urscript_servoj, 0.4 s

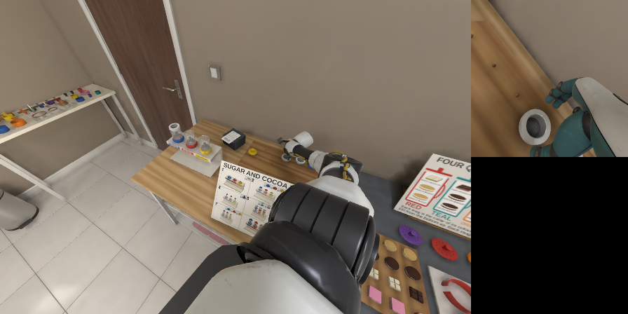R joints -14 62 54 50 -29 39, 244 -787 64, 0 0 -100, 56 -83 0, 69, tips 15 5 125, 24 88 125, 6 88 126, -10 40 66, -22 39 60. Torso joints 455. Base. Head -49 47. Camera 42 -68 757, 45 -51 -73, -75 -66 0
servoj([-0.2526, 1.0804, 0.9428, 0.8701, -0.5045, 0.6768])
rq_move(73)
set_thumb([0.015, 0.005, 0.125])
set_index([0.024, 0.088, 0.125])
set_middle([0.006, 0.088, 0.126])
set_ring([-0.010, 0.040, 0.066])
set_little([-0.022, 0.039, 0.060])
set_torso([0.455])
set_base([0.000, 0.000, 0.0000])
set_head([-0.8541, 0.8175])

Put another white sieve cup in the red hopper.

servoj([-0.2268, 1.0611, 0.9223, 0.8602, -0.5044, 0.6549])
set_middle([0.006, 0.089, 0.126])
set_base([0.000, 0.000, 0.0005])
